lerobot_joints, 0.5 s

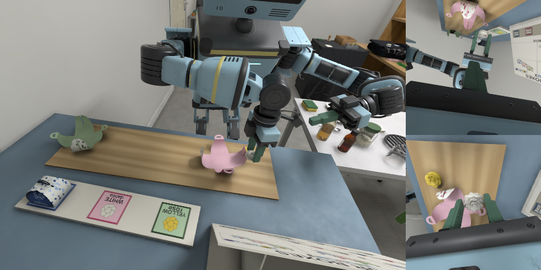R joints 130 14 -96 85 -79 88 -21, 530 -29 120, 1 0 -100, 100 1 1, 40. L joints 100 58 -63 104 139 -58 -60, 501 147 216, 0 -94 -33, 100 -1 1, 0. Torso joints 381. Base. Camera 923 -263 534, -75 14 -64, 12 99 7
{"right_j1.pos": 130.3, "right_j2.pos": 14.4, "right_j3.pos": -96.3, "right_j4.pos": 84.6, "right_j5.pos": -79.2, "right_j6.pos": 87.7, "right_j7.pos": -21.5, "right_grip.pos": 36, "left_j1.pos": 99.8, "left_j2.pos": 58.5, "left_j3.pos": -62.6, "left_j4.pos": 103.7, "left_j5.pos": 139.3, "left_j6.pos": -57.5, "left_j7.pos": -59.9, "left_grip.pos": 0, "t1.pos": 381.4, "forward.pos": 0.0, "left.pos": 0.0, "turn_left.pos": 0.0}

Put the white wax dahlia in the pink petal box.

{"right_j1.pos": 129.9, "right_j2.pos": 29.1, "right_j3.pos": -97.0, "right_j4.pos": 108.2, "right_j5.pos": -81.3, "right_j6.pos": 85.7, "right_j7.pos": -12.7, "right_grip.pos": 32, "left_j1.pos": 99.8, "left_j2.pos": 58.5, "left_j3.pos": -62.5, "left_j4.pos": 103.6, "left_j5.pos": 139.3, "left_j6.pos": -57.6, "left_j7.pos": -60.0, "left_grip.pos": 0, "t1.pos": 381.4, "forward.pos": -0.2, "left.pos": -0.1, "turn_left.pos": 0.0}
